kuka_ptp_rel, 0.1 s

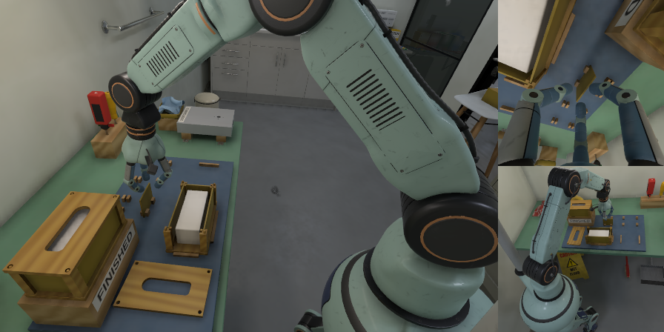R joints -14 36 87 -3 46 -21, 554 143 124, 9 1 -100, 80 60 8, 31, tips 0 -24 146, 20 11 146, -20 11 146. Torso joints 288. Base. Camera 63 403 572, 46 -66 -59, -78 -61 8

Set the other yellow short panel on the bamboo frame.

PTP_REL {A1 0.14, A2 2.14, A3 -3.39, A4 0.20, A5 2.80, A6 -0.37}
GRIP(30.8)
